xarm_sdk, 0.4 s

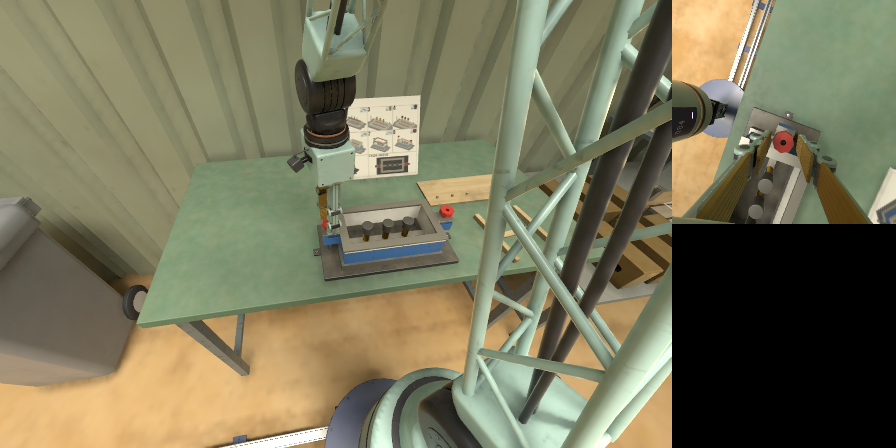R 521 124 149, -1 0 -100, 98 17 0, 50. Base. Head -11 48. Camera 58 195 648, 66 -13 -74, -19 -98 0
arm.set_servo_cartesian([521.2, 124.0, 148.8, -179.7, -0.1, 100.1])
arm.set_gripper_position(243)
base.move(0.0, 0.0, 0.0)
head.move(-11.1, 47.9)

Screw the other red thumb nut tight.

arm.set_servo_cartesian([520.6, 124.1, 148.7, -180.0, 0.0, 138.5])
base.move(0.0, 0.2, 0.0)
